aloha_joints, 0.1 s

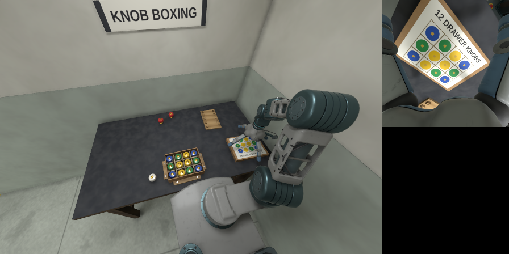R joints 95 -65 16 124 0 39 -115, 319 -326 66, 0 0 -100, 10 99 0, 160, tips 0 -121 139, 121 0 140, 0 122 139, -122 0 139. Torso joints 574. Base. Camera 13 140 741, 61 -19 -77, -30 -95 0
[1.663, -1.132, 0.283, 2.173, -0.001, 0.685, -2.000, 1.00, 0.000, -0.121, 0.139, 0.121, 0.000, 0.140, 0.000, 0.122, 0.139, -0.122, 0.000, 0.139, 0.574, 0.000, 0.000, 0.000]

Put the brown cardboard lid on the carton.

[1.663, -1.129, 0.295, 2.171, 0.009, 0.673, -2.011, 1.00, 0.000, -0.122, 0.139, 0.122, 0.000, 0.140, 0.000, 0.122, 0.139, -0.122, 0.000, 0.139, 0.573, 0.000, 0.000, 0.000]
